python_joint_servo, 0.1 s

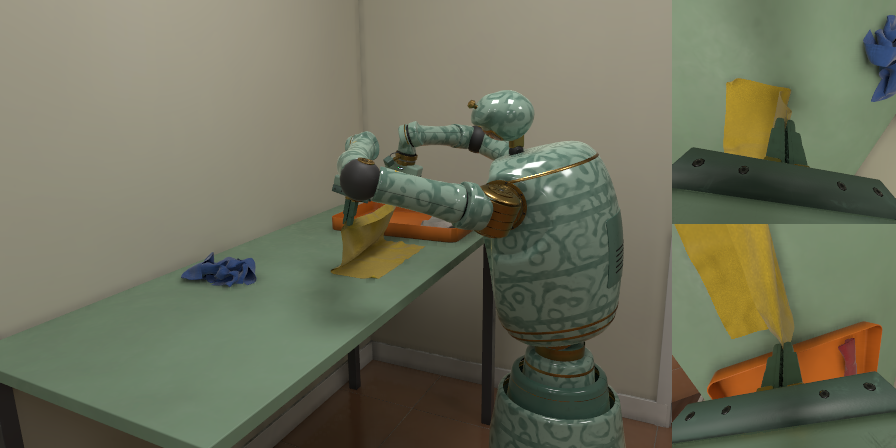R joints 124 36 -91 105 129 -111 14, 545 -144 154, 26 -1 -96, 96 1 26, 2. L joints 127 41 -94 108 130 -108 12, 537 174 156, 25 0 -97, 97 1 25, 2. Torso joints 203. Base. Camera -299 1547 548, 52 -82 -24, -85 -53 -5
right.servo_j([2.158, 0.627, -1.588, 1.836, 2.249, -1.933, 0.250])
right.gripper.move(0.002)
left.servo_j([2.208, 0.721, -1.639, 1.886, 2.268, -1.891, 0.207])
left.gripper.move(0.002)
torso.move(0.203)
base.move(0.000, 0.000, 0.000)

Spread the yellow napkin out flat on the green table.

right.servo_j([2.210, 0.601, -1.568, 1.780, 2.251, -1.958, 0.236])
right.gripper.move(0.000)
left.servo_j([2.250, 0.706, -1.612, 1.826, 2.266, -1.916, 0.176])
left.gripper.move(0.000)
